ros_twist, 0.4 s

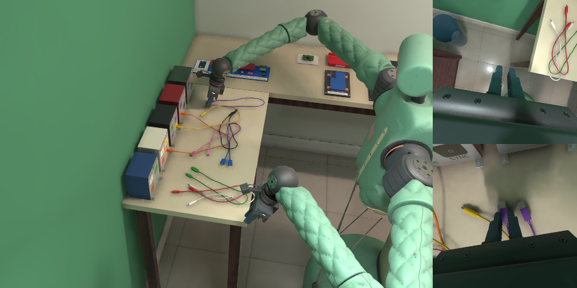R 818 -402 22, 25 1 -97, 6 -100 0, 13. L 555 376 199, 43 -1 -90, -2 -100 0, 12. Base. Camera 520 1299 1366, 11 -72 -68, -99 -16 1

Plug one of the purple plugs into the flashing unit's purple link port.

right_twist: {linear: {x: 0.098, y: 0.147, z: 0.087}, angular: {x: 0.00, y: 0.00, z: -0.11}}
right_gripper: {position: 0.000}
left_twist: {linear: {x: 0.000, y: 0.001, z: -0.001}, angular: {x: 0.00, y: 0.00, z: 0.00}}
left_gripper: {position: 0.012}
cmd_vel: {linear: {x: 0.000, y: 0.000}, angular: {z: 0.000}}
